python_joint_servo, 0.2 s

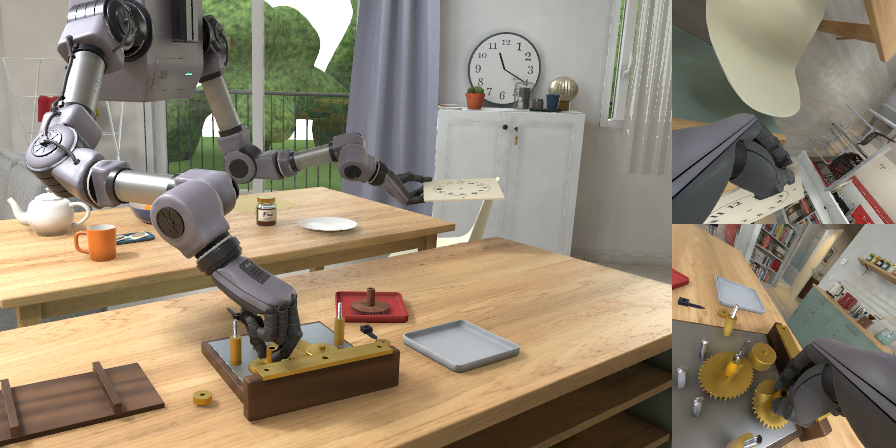R joints 12 47 73 57 -52 -16, 514 -602 914, 4 2 -100, 100 0 4, 7, tips 15 35 124, 21 58 126, 5 57 125, -11 40 66, -27 37 59. L joints 11 10 96 155 50 38, 626 349 998, 86 46 22, -19 -11 97, 0, tips 15 -40 124, 21 -52 125, 5 -53 125, -11 -54 121, -29 -53 108. Torso joints 536. Base. Camera 797 -1425 1301, -22 95 -23, 97 24 2
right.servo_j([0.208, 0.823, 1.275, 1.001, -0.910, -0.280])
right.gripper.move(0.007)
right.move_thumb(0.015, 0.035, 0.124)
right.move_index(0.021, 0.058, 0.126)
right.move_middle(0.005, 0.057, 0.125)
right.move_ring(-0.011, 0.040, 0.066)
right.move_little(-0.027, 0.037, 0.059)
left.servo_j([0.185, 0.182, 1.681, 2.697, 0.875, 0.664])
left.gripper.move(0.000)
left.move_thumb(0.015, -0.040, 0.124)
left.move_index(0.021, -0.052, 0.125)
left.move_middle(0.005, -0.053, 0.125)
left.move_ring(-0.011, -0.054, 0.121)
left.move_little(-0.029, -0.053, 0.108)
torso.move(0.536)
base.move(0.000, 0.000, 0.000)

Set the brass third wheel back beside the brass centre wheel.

right.servo_j([0.209, 0.823, 1.274, 1.001, -0.911, -0.281])
right.gripper.move(0.000)
right.move_thumb(0.016, 0.047, 0.121)
right.move_index(0.020, 0.052, 0.124)
right.move_middle(0.005, 0.053, 0.123)
right.move_ring(-0.011, 0.040, 0.063)
right.move_little(-0.027, 0.037, 0.057)
left.servo_j([0.185, 0.183, 1.681, 2.698, 0.872, 0.669])
left.move_thumb(0.026, -0.089, 0.088)
left.move_index(0.018, -0.023, 0.108)
left.move_middle(0.005, -0.040, 0.118)
left.move_ring(-0.011, -0.049, 0.119)
left.move_little(-0.031, -0.052, 0.107)
